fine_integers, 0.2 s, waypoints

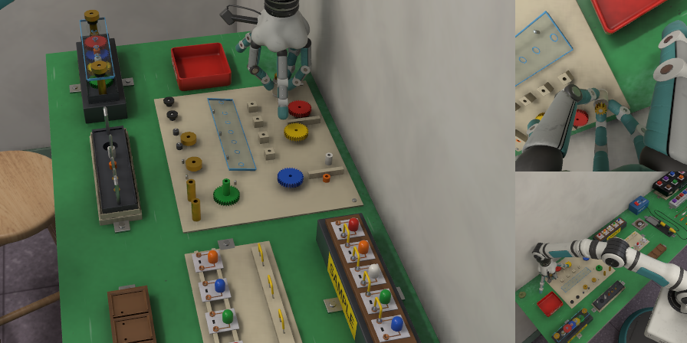R 766 99 33, 0 0 -100, 98 -21 0, 20, tips 0 -18 147, 110 -36 131, 11 15 146, -11 15 147, -108 -35 133. Base. Camera 64 -922 904, 41 63 -66, 85 -53 1
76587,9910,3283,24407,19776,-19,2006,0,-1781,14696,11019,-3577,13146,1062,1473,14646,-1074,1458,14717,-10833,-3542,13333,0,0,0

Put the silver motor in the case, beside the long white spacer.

76114,9924,4837,24403,19773,-6,555,0,-1315,14466,10405,-3369,13652,828,1149,14453,-798,1079,14492,-10550,-3442,13568,-3,1,0
